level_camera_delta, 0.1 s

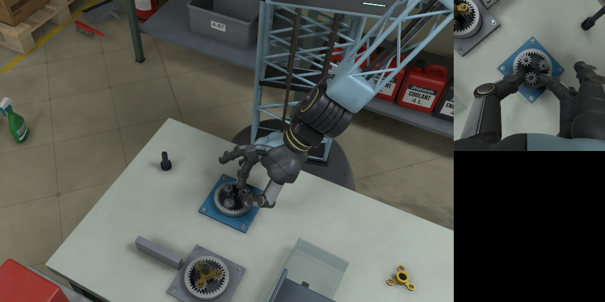R 50 853 588, -52 85 -10, -27 -6 96, 24, tips 0 -21 175, 30 95 177, 0 26 178, -30 95 177. Camera 903, 0 77 64, 100 0 0

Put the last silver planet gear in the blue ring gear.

R500500500500500500502t500498500i500500500m500501500r500500500
